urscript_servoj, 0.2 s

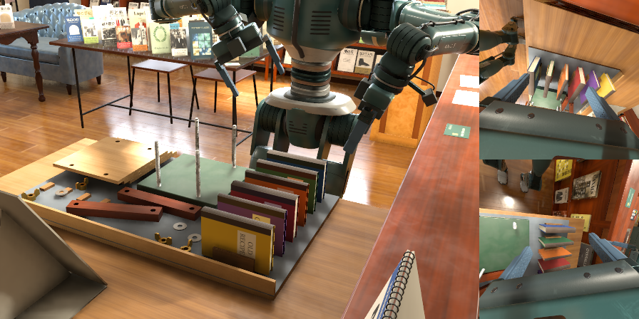R joints 90 18 -80 81 112 -82 39, 459 44 290, -21 45 -87, -36 79 49, 110. L joints 89 56 -87 76 107 -84 114, 533 317 230, 2 -34 -94, 100 7 0, 110. Torso joints 488. Base. Camera 1472 567 603, -79 -44 -42, -50 87 2
servoj([1.5737, 0.3100, -1.3918, 1.4065, 1.9523, -1.4259, 0.6786]) # right
rq_move(0) # right
servoj([1.5594, 0.9694, -1.5132, 1.3344, 1.8666, -1.4721, 1.9974]) # left
rq_move(0) # left
set_torso([0.488])
set_base([0.000, 0.000, 0.0000])

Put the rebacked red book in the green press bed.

servoj([1.5729, 0.3106, -1.3914, 1.4037, 1.9531, -1.4267, 0.6755]) # right
servoj([1.5595, 0.9598, -1.5137, 1.3206, 1.8698, -1.4797, 1.9956]) # left
set_base([0.020, -0.021, -0.0017])
